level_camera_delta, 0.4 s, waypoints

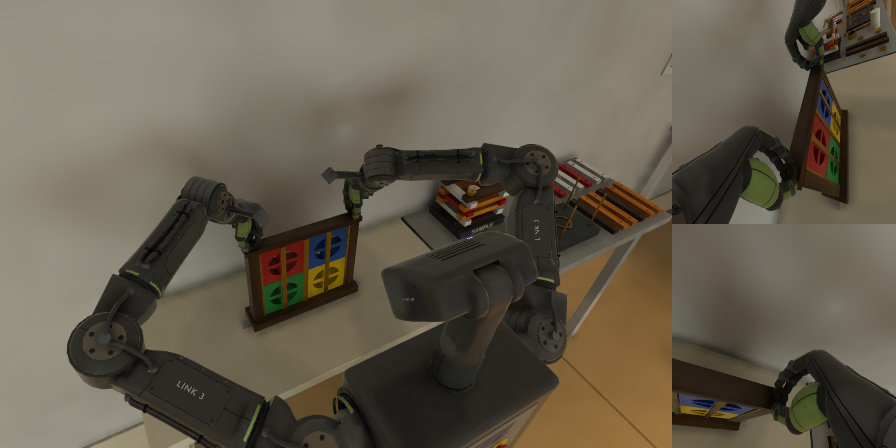R 78 695 853, -1 100 0, -20 0 98, 18, tips 14 29 124, 24 62 125, 7 62 125, -10 41 56, -22 41 51. L -155 694 725, 0 100 0, -35 0 -94, 17, tips 16 -30 124, 24 -62 126, 5 -61 125, -10 -42 56, -22 -41 51. Base. Camera 1736, 3 66 75, 100 -5 0

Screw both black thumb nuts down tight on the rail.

R499500500499596500485t503515496i499495498m500492497r500501499l500500500 L498500500500595499485t498487496i498509497m500507497r500499499l500500500 B500500500
